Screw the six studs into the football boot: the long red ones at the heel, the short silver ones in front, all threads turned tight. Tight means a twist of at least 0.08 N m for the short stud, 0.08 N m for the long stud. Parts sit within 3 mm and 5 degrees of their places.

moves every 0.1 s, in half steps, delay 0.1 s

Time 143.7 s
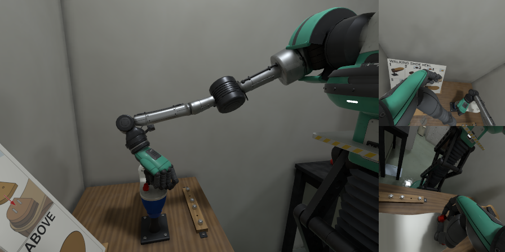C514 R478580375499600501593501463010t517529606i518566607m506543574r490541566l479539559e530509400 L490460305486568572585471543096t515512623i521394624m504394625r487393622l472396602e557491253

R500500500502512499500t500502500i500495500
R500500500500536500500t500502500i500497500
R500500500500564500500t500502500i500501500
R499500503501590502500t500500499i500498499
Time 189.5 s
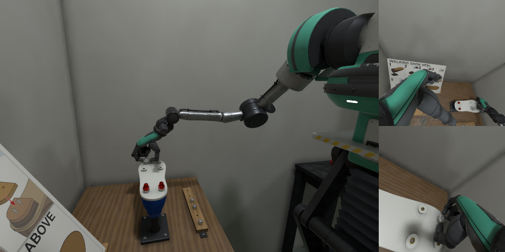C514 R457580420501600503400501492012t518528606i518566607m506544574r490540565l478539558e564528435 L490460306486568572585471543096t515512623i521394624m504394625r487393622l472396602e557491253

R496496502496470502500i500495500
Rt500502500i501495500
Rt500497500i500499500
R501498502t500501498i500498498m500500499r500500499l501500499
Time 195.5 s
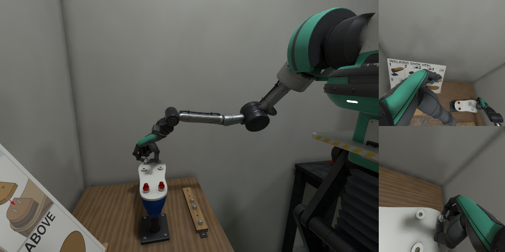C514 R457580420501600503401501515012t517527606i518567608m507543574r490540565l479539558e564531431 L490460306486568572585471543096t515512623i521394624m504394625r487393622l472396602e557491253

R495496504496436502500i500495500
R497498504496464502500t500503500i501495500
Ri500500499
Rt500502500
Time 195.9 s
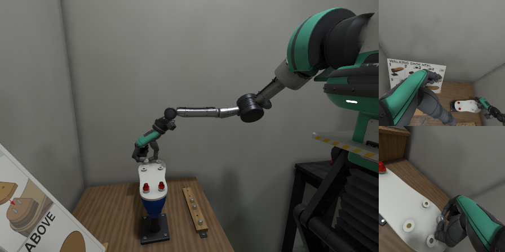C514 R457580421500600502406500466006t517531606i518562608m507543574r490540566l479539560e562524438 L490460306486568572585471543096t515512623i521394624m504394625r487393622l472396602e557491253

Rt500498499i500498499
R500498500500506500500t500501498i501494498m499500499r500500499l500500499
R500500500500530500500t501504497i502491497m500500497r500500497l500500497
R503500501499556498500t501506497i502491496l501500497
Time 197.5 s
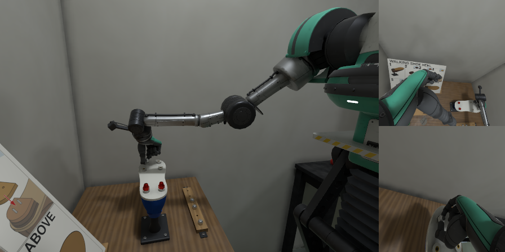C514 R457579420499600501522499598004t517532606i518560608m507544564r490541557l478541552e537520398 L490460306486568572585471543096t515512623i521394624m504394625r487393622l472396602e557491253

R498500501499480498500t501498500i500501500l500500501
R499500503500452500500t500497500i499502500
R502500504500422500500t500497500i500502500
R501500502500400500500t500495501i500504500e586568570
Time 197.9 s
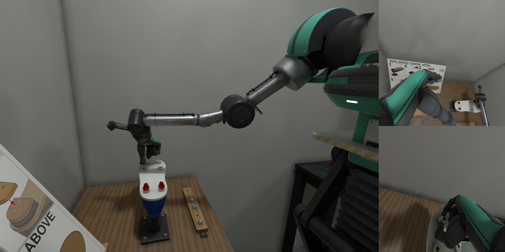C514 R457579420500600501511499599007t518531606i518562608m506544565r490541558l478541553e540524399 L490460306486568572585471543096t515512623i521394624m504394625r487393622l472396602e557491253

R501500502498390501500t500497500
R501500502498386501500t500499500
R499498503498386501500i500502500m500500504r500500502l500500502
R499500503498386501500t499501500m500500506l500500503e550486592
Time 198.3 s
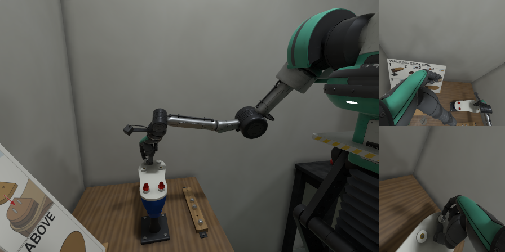C514 R457580420500600501437499577013t518527606i518566608m506544565r490541558l478541553e558535415 L490460306486568572585471543096t515512623i521394624m504394625r487393622l472396602e557491253

R496500502498386501500m500500506r500499506l501499505
R496498502496388502500t500502500i500498499m500500506r500499507l501498505
R497498504496406502500t500502499i500497498r500499505
R497496504496430502500t500501500i500498500
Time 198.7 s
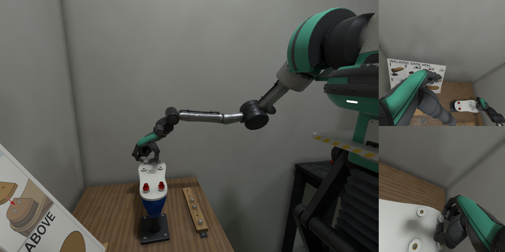C514 R457580420501600502400501504012t517528606i518567608m506543572r490540564l479540558e564529433 L490460306486568572585471543096t515512623i521394624m504394625r487393622l472396602e557491253

R497496504496462502500t500504500i500496500
Ri500496501
Ri500495500
R500500500499504498500t500503500i500501500
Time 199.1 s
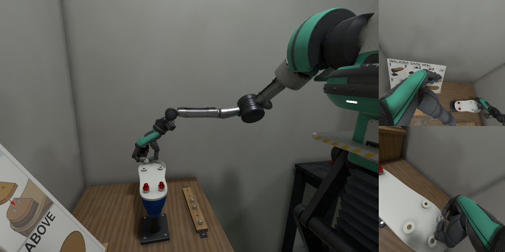C514 R457580421500600502404500471006t517531606i518563608m507543574r490540566l479539559e563525438 L490460306486568572585471543096t515512623i521394624m504394625r487393622l472396602e557491253

R500500500499524498500t500501500
R503500501500548500500t500500499i500497498
R502500499500576500500t501503497i501493497m500500497r500501498l500501498
R502500499500600500500t501505497i502490496r500500497l501500497
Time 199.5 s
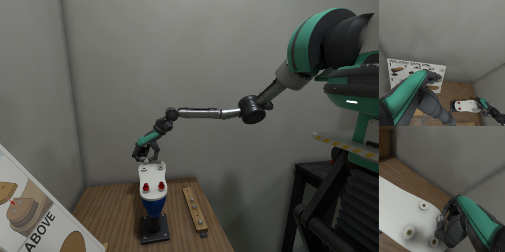C514 R457580421500600501401500488005t517533606i518563608m507543574r490540566l479539559e564527436 L490460306486568572585471543096t515512623i521394624m504394625r487393622l472396602e557491253

R502500499503612501500m500500497l501501497
R503500496503616501500t500506498m500500497r500500497l501501497
R502500495502616499500m500500497r500500497
R500500496502614499500m500500497l500500498
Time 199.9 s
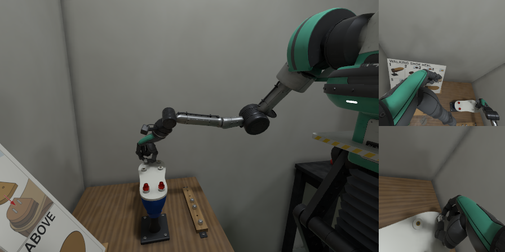C514 R457580421500600500421500562005t518532606i518561608m507543570r490540563l479540556e561534422 L490460306486568572585471543096t515512623i521394624m504394625r487393622l472396602e557491253

R498500496502614499500m500500497r500500497l500500498
R498500496502612499500
R498500496502596499500t501507497m500500497r500501497l500501498
R496500497501572497500t501505497i501494497
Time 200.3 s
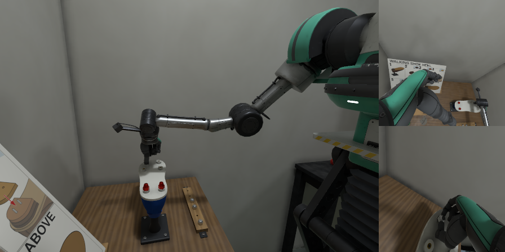C514 R457580420499600500494500600005t517532606i518561608m507543567r491540559l479540553e545528403 L491460305486568572585471543096t515512623i521394624m504394625r487393622l472396602e557491253

R497498499501540497500t500502499i500497499m500500499r499500500l501500500
R498498501500512500500t500499500i500501500m500500502r500499502l500499501
R498498501500480500500t500498500
R499500503500450500500t500497500i500502499
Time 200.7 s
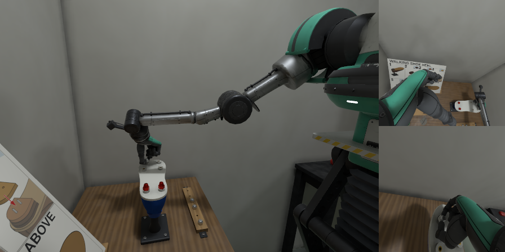C514 R457580420499600501527499596005t517532606i518561608m507543565r490540558l479540553e536518397 L490460306486568572585471543096t515512623i521394624m504394625r487393622l472396602e557491253

R502500504499420498500t501497500i500502500e575570551
R501500502499396498500t500496501i499504500
R501500502498386501500t500498500m500500502r500500502l500500502
R501500502498384501500t500499500m500500504r500500503l501499502
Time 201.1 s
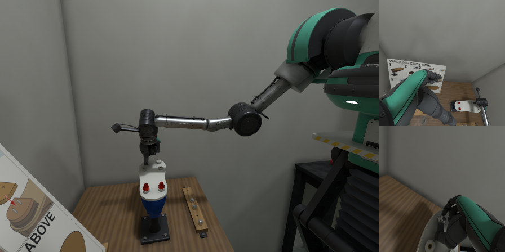C514 R457580420500600501473499596010t517529606i518564608m507543567r491540560l479540553e549531407 L490460306486568572585471543096t515512623i521394624m504394625r487393622l472396602e557491253

R501500502498384501500m500500505r500501503l501498503e567504597
R499500503498384501500m500500505r499501503l501499503
R496498502498384501500r499501503l500500502
R496498502496388502500t500502500i500498500r500500503l500501503
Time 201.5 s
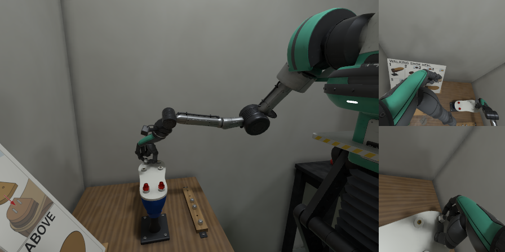C514 R457580420501600502409500542012t517527606i517566608m507543572r491540563l479538557e563533426 L490460306486568572585471543096t515512623i521394624m504394625r487393622l472396602e557491253

R497498504496406502500t501505500i501495500r500500502
R497496504496426502500
R496496502496456502500i501495500
R499498503496484502500t500502500i500500499
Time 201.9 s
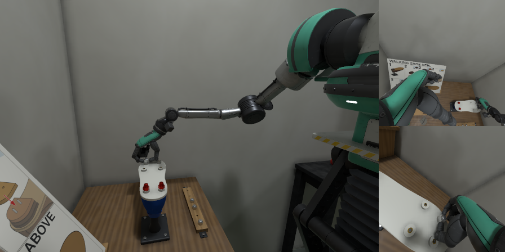C514 R457580421500600503404501472007t517531606i518563608m507543574r490540566l479539559e563525437 L490460306486568572585471543096t515512623i521394624m504394625r487393622l472396602e557491253

R499498503t500498500i500499499
Rt500500499i500496498m500500499r500500499l500500499
R500498500500502500500t500503497i501493497m500500497r500500497l500500497
R500500500499522498500t500506497i501492497l501500497
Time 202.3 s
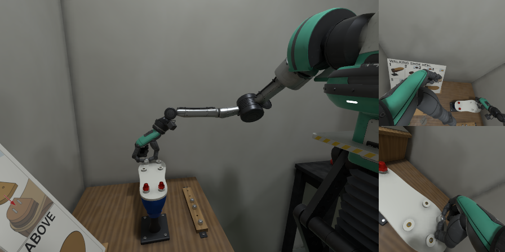C514 R457580421500600501406500466006t518531606i518562608m507543574r490540566l479539559e562524438 L490460306486568572585471543096t515512623i521394624m504394625r487393622l472396602e557491253

R503500501499548498500t501506497i502491496m500500497r500500497
R504500500500574500500t501506498m500500497r500500497l501501498
R506500499502594499500m500500497l500500498
R505500497502606499500t500506498m500500497r500500497l500500498
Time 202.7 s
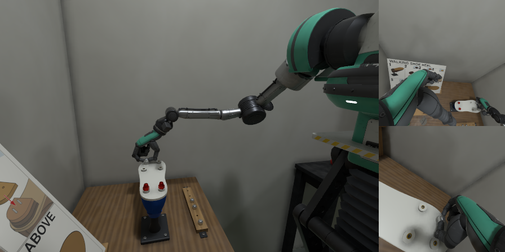C514 R456580421500600501400500497004t518532605i519561608m507543570r490540562l479539556e564528436 L490460306486568572585471543096t515512623i521394624m504394625r487393622l472396602e557491253

R503500496502614499500m500500497r500500497l500500498
R503500496502616499500
R500500496502618499500m500500497r500501497l500501498
R500500496502618499500
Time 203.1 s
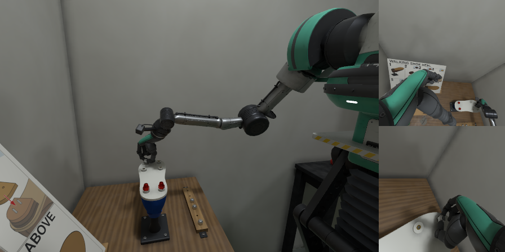C514 R457580421500600500430500571004t519533606i519561608m507543566r490540559l479540553e559534419 L490460306486568572585471543096t515512623i521394624m504394625r487393622l472396602e557491253

R498500496502616499500
R498500496502602499500m500501498r500501499l500501499
R498500496501582497500
R496500497501552497500t500503499i500496499m500501500
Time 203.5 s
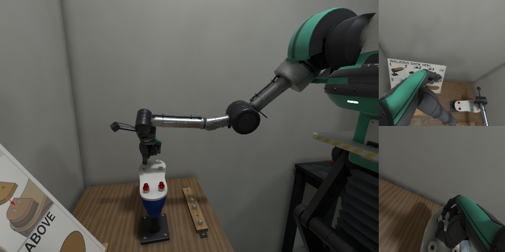C514 R457580420499600500505500600004t518532606i519560608m507544564r490541557l478541552e542526401 L490460305486568572585471543096t515512623i521394624m504394625r487393622l472396602e557491253

R497500499t501500500i500499500m500499501r500499500l500499501
R498500501500488500500t500499500i500501500
R500500500500460500500t501497500i501502499
R501500502499430498500i500502499
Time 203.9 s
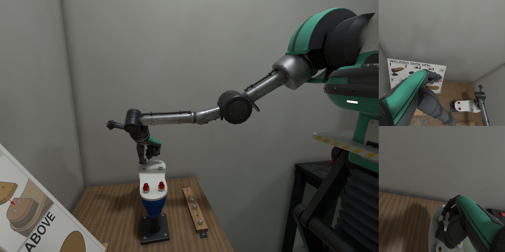C514 R457580420499600501524499597005t517532606i518561608m507544564r490541557l478540552e536519398 L490460306486568572585471543096t515512623i521394624m504394625r487393622l472396602e557491253

R501502502497404499500t500496500i500503499e583568565
R502500504498390501500i500503500
R501500502498386501500i500503500m500500503r500500502l501500502
R501500502498386501500i499502500m500500506r500499504
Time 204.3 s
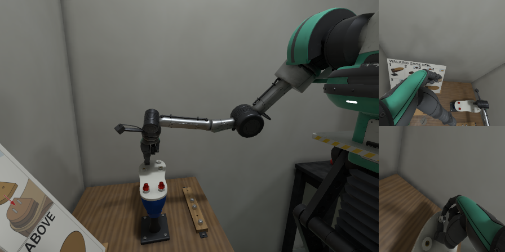C514 R457580420500600501460499592011t518528606i519565607m507543564r490541557l478540552e552533410 L490460306486568572585471543096t515512623i521394624m504394625r487393622l472396602e557491253

R499500503498386501500i499501500m500500506l501499505e555492594
R496498502498386501500m500500506r500500506l500499504
R496498502498388501500m499500505l500499504
R497498504496402502500t500501500i500499500r499501504l500500503
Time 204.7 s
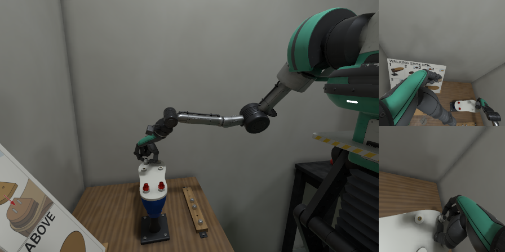C514 R457580420501600502405500530012t518527606i518566607m507543570r491540562l479539557e564532429 L490460306486568572585471543096t515512623i521394624m504394625r487393622l472396602e557491253

R497498504496422502500t500504499i500496499m500501500r499500501l500500501
R497498504496450502500t500505500i500495500m500500501r500500502l500500501
Rm500500501r500500501
Ri500496501
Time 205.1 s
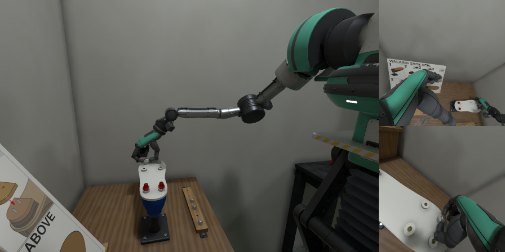C514 R457580421500600502404501472008t518530606i518564607m506544573r490540565l478539559e563525438 L490460306486568572585471543096t515512623i521394624m504394625r487393622l472396602e557491253

Rt500501500i500501500
R501500502500518500500t500498500i500499500
R501500502500540500500t500501499i501497498m500501499r500500499l501500499
R502500499499568498500t500504498i501493497m500500497r500500497l501500497
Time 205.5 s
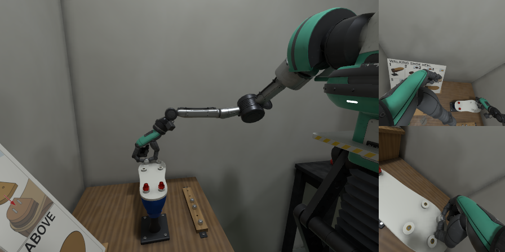C514 R457580421500600501403500476006t518532606i518563608m506543574r490540566l478539560e563525437 L490460306486568572585471543096t515512623i521394624m504394625r487393622l472396602e557491253

R504500498499594498500t500506497i501492496m500500497
R504500498502610499500t501506497i501491496m500500497r500500497
R503498496503614501500m500500497r500500497l501501497
R503498496503614501500m500500497
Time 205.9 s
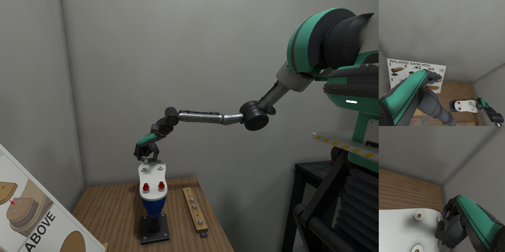C514 R457580421501600500408501538005t518532605i518561607m506543571r490540563l479539557e564532428 L490460306486568572585471543096t515512623i521394624m504394625r487393622l472396602e557491253

R500498496502614499500m500500497r500500497
R500498496502614499500m500500497r500501497l500500498
R498498496502614499500t500506497m500500497l500500498
R496498497501600497500
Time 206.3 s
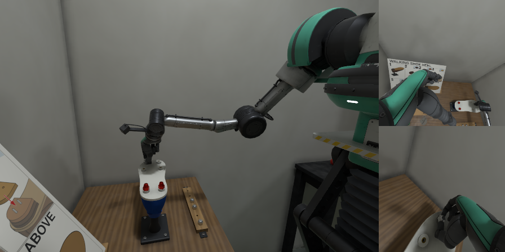C514 R458580420499600500468500595004t518532606i518561608m506544567r490540560l479540554e551532408 L490460306486568572585471543096t515512623i521394624m504394625r487393622l472396602e557491253

R496498497501580497500i501493497m500500497r500500498l500500499
R497498499502550499500t500503499i500496499m500500499r500500499
Rt501500500i500499500m500500501r500500501l500500501
R498498501499488498500t501499500i500501500
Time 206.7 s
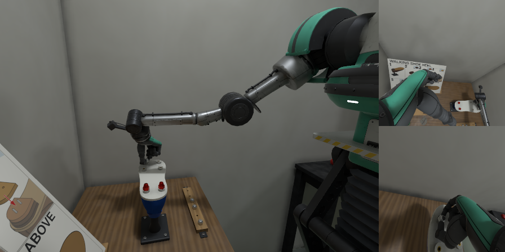C514 R457580420499600501526499596004t517533606i518561608m506544564r490541558l479540552e536519397 L490460305486568572585471543096t515512623i521394624m504394625r487393622l472396602e557491253

R498500501499460498500t501498500i500502499r500500501
R499500503497428499500t501497500i500502499
R502500504498402501500t500496500i500503499e587572568
R502500504498388501500i500504500m500500502r500500501l500500501
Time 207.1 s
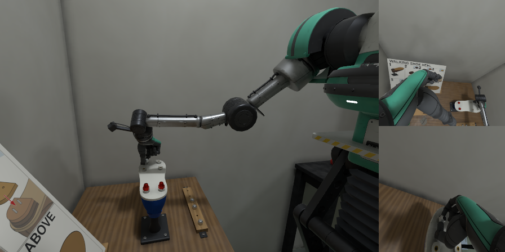C514 R457580420500600501499499600007t518530606i518563608m506543566r490541559l479540553e543526401 L490460306486568572585471543096t515512623i521394624m504394625r487393622l472396602e557491253

R501500502500382500500m500500504r500500502l500500502
R500500500498382501500m500500506e569512596
R498500501498384501500m500500505r500500502l500500502
R498500501498384501500m500500504r500500502
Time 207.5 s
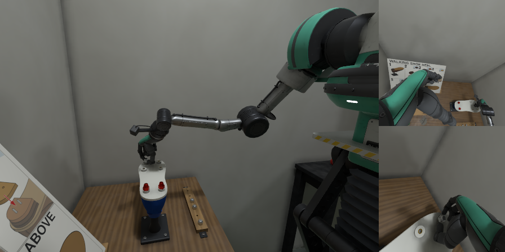C514 R457580420501600501424500565012t518527606i518567608m506543570r490541561l478540555e560534420 L490460306486568572585471543096t515512623i521394624m504394625r487393622l472396602e557491253

R498498501496386502500l500500502
R497496504496400502500t500505500i500495500m500500502r500500504l501499504
R497496504496420502500
R496496502496446502500i500495500
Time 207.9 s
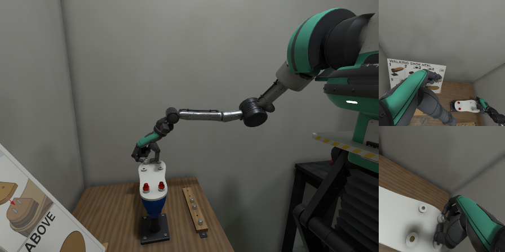C514 R457580420501600502401501489011t518528606i518566608m506543574r490541563l478540558e564527436 L490460306486568572585471543096t515512623i521394624m504394625r487393622l472396602e557491253

R496498502498474501500i499500500
R499498503498494501500i500501500
Rt500498499i501498499l500500499
Rt500501498i501494498m500500498r500500498l500500498
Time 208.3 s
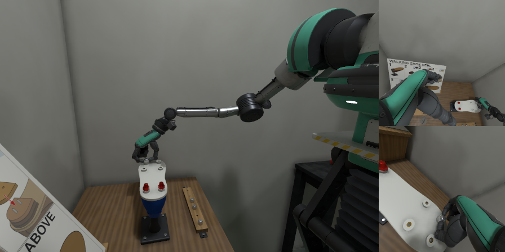C514 R457580421500600502406500465006t518532606i518563608m506543574r490541566l479539560e562524438 L490460306486568572585471543096t515512623i521394624m504394625r487393622l472396602e557491253

R500500500499514498500t500505497i501491496m500500497r500500497l501500497
R500500500499540498500t500506498m500500497
R504500500500568500500t500506498i501492496m500500497r500500497l501501497
R504500500502590499500i501492497m500500497r499500497
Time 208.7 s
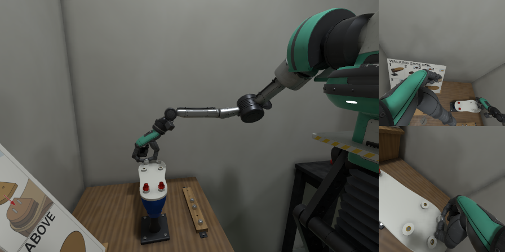C514 R456580421500600501402501478005t518532605i518561607m506543572r491541563l479539557e563525437 L490460306486568572585471543096t515512623i521394624m504394625r487393622l472396602e557491253

R504502500502602499500m500500497l500500498
R504502498502610499500m500500497r500500497l500500498
R504502498502616499500m500500497l500500498
R503502496502618499500
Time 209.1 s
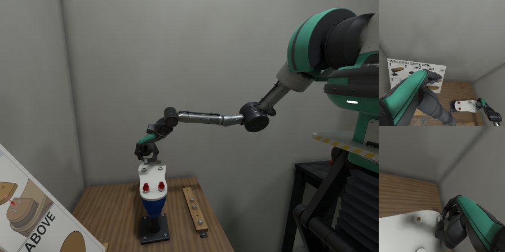C514 R457580421500600500413500549004t518533605i518561608m506543568r490540560l479539555e563533426 L490460306486568572585471543096t515512623i521394624m504394625r487393622l472396602e557491253

R501502497502616499500m500500497r500501498l500501498
R501502497501616497500
R501502497501608497500
R499502498501588497500m500501498r499501499l500501499
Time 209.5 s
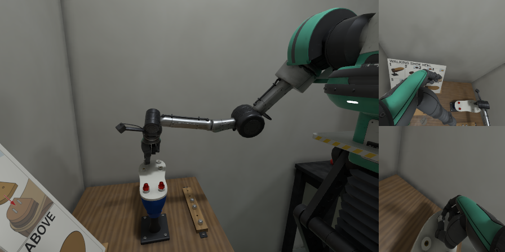C514 R457580420499600500481500598004t518533606i518560608m506543565r490541558l479540552e548530406 L490460305486568572585471543096t515512623i521394624m504394625r487393622l472396602e557491253

R499500498501562497500t500504499i501495498m500501499r500501499
R499500498501530497500t500501500i500499500m500500501r500500501l500500501
R500500500500498500500t500499500i500501500r500499501l500499501
R501502502500468500500t501498500i500502500m500499501
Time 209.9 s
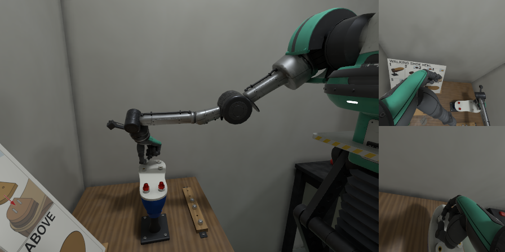C514 R457580420500600501528499596005t517533606i518561608m506544563r490542557l478541552e535518397 L490460306486568572585471543096t515512623i521394624m504394625r487393622l472396602e557491253

R501502502499440498500t501497501i500502499
R501502502499410498500t500496501i499503500e578568558
R502500504498392501500t500496500i500503500
R502500504498386501500t500498499i500503500m500500502r500500501l501500501
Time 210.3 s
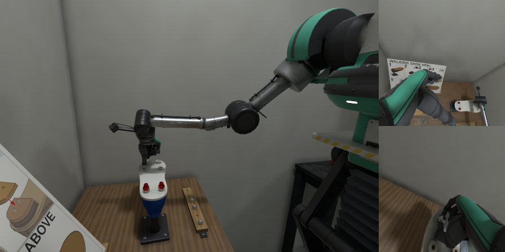C514 R457580420500600501486499599008t518530607i518563608m506543564r490541558l478540552e546529404 L490460306486568572585471543096t515512623i521394624m504394625r487393622l472396602e557491253

R499498503498386501500m500500506r500499504l500500503
R498498501498386501500m500500506e558496592
R498498501498386501500m500500506r500499503l500499502
R498500501496386502500m500500504r500500502l500500502
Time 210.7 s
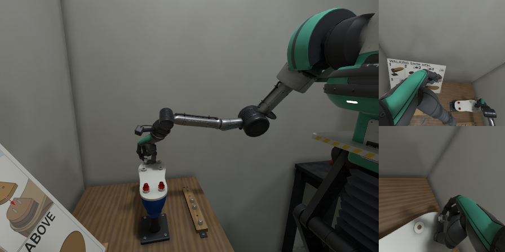C514 R457580420501600501417500555012t518528606i518566608m506543569r490540561l478540555e562534423 L490460306486568572585471543096t515512623i521394624m504394625r487393622l472396602e557491253

R496498502496394502500i500499499m500501504r500500504l501499504
R496496502496414502500t499503500i500496499m500501501r500501503
R497496504496442502500i500496500m500500501r500500503
R497498504496472502500t500504501i501496501
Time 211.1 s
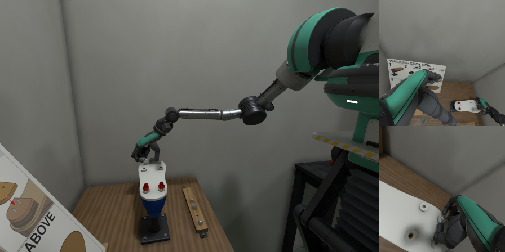C514 R457580420501600502401501483011t518528606i518565607m506544574r490540565l479539559e563526437 L490460306486568572585471543096t515512623i521394624m504394625r487393622l472396602e557491253

R498498501t500503501i500496501m500500501r500500501
Ri500495500
R501500502500512500500t500502500i500500499
R503500501500534500500t501500499i501497498
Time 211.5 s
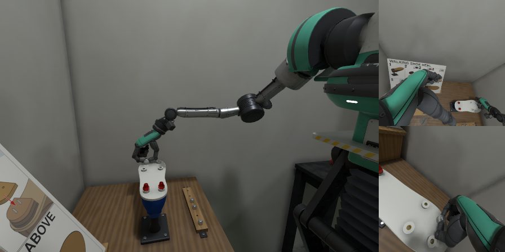C514 R456580421500600501404500471005t517532607i518561609m506543574r490540566l479539559e562525438 L490460306486568572585471543096t515512623i521394624m504394625r487393622l472396602e557491253

R503500501500560500500t501503497i501495497m500500497r500500498l500500498
R502500499500586500500t501505497i501491496r500500497
R504500498502606499500m500500497l501500497
R504500498502614499500t500506497i501491496m500500497r500500497
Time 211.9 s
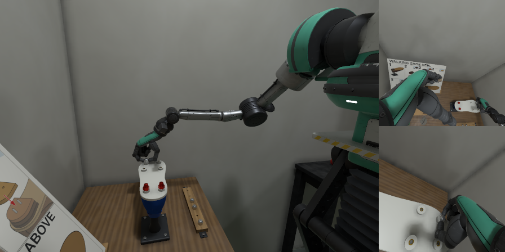C514 R457580421500600500401500512005t518532606i518561608m506544572r490540565l479539558e565529433 L490460306486568572585471543096t515512623i521394624m504394625r487393622l472396602e557491253

R503498496502614499500i502491496m500500497r500500497l501501497
R503498496502614499500m500500497
R500500496502614499500m500500497r500500497l500500498
R498500496502614499500m500500497r500500497l500500498
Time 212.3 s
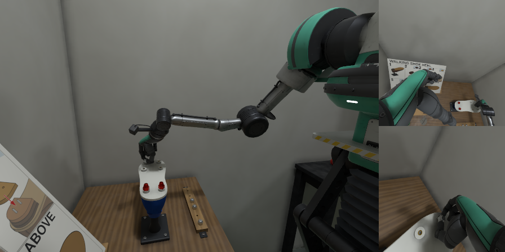C514 R457580421500600500443500582004t518532606i518560608m507544569r490540561l479540555e557534415 L490460306486568572585471543096t515512623i521394624m504394625r487393622l472396602e557491253

R498498496501606497500
R496498497501586497500m500500497r500501498l500501498
R496498497501560497500t500504498i500495498m500500499l500500499
R497498499502530499500t500501500i500499500m500500501r500500501l500500501
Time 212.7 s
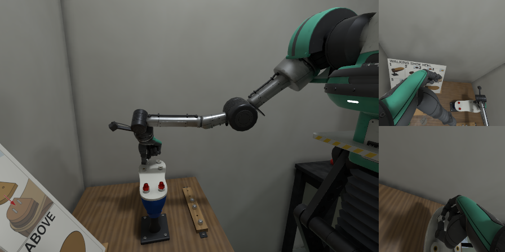C514 R457580420499600500516500599004t517532606i519560608m507544565r490540558l479540553e539522399 L490460305486568572585471543096t515512623i521394624m504394625r487393622l472396602e557491253

R498498501500498500500t501499500i500501500
R498500501497466499500t501498500
R499500503497438499500t501497501i500502499e561564540
R501500502500410500500t500496501i500503499
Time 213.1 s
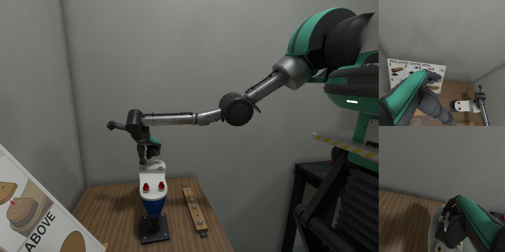C514 R457580420500600501517499598006t517531606i518562609m507544566r491540559l479540553e538521398 L490460306486568572585471543096t515512623i521394624m504394625r487393622l472396602e557491253

R503500501500390500500t500495500i500504500
R501498502498384501500t500497499i500504500m500500502r500500501l500500501
R501498502498384501500t500500499m500500505r500500503l500499503e573514594
R499500503498384501500i499501500m500500506r500500504l500499504
